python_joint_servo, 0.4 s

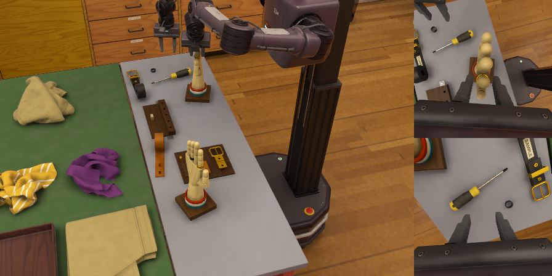R joints 116 62 -132 100 -70 9 54, 464 -370 137, -1 0 -100, 95 -32 -1, 45. L joints 105 9 -99 98 -56 22 -104, 388 -146 242, -15 -41 -90, -94 35 0, 35. Torso joints 738. Camera 808 1482 1295, -20 -71 -67, -96 27 1
right.servo_j([2.032, 1.081, -2.304, 1.738, -1.224, 0.156, 0.936])
right.gripper.move(0.045)
left.servo_j([1.836, 0.160, -1.731, 1.706, -0.970, 0.380, -1.815])
left.gripper.move(0.035)
torso.move(0.738)

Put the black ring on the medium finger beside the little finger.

right.servo_j([1.801, 0.990, -2.200, 1.443, -1.152, 0.177, 0.782])
left.servo_j([1.988, 0.070, -1.801, 1.638, -1.148, 0.456, -1.853])
torso.move(0.739)
